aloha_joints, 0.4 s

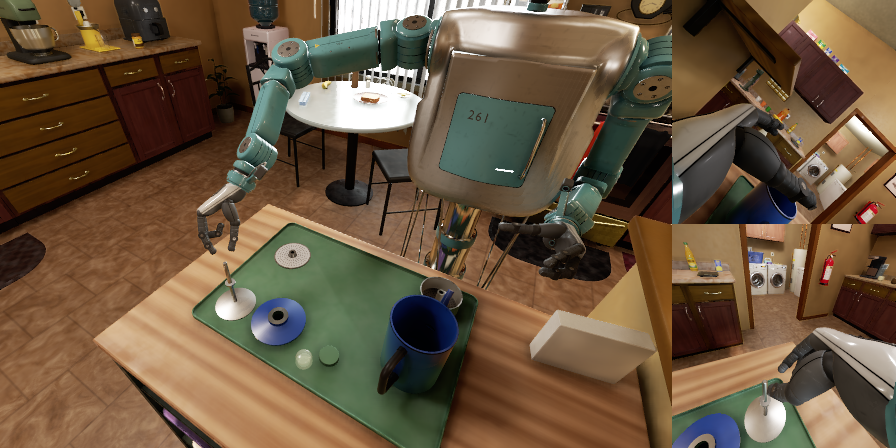R joints 66 69 -93 85 -151 28 -60, 552 -461 175, 44 38 -82, 66 -76 0, 12, tips 15 28 125, 15 65 126, 6 44 74. L joints -24 10 -15 125 30 0 61, 384 102 286, 57 -82 9, -81 -57 -12, 96, tips 15 12 123, 21 -106 124, 4 -106 125. Torso joints 530. Camera 900 -31 656, -70 -32 -63, -44 90 3
[-0.421, 0.181, -0.261, 2.174, 0.516, 0.008, 1.058, 1.00, 0.015, 0.012, 0.123, 0.021, -0.106, 0.124, 0.004, -0.106, 0.125, 1.145, 1.205, -1.624, 1.480, -2.627, 0.481, -1.051, 0.12, 0.015, 0.028, 0.125, 0.015, 0.065, 0.126, 0.006, 0.044, 0.074, 0.530]

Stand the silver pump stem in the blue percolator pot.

[-0.421, 0.182, -0.261, 2.174, 0.516, 0.008, 1.058, 1.00, 0.015, 0.012, 0.123, 0.021, -0.106, 0.124, 0.004, -0.106, 0.125, 1.092, 1.119, -1.602, 1.390, -2.688, 0.464, -0.999, 0.12, 0.015, 0.028, 0.125, 0.015, 0.065, 0.126, 0.006, 0.044, 0.074, 0.530]
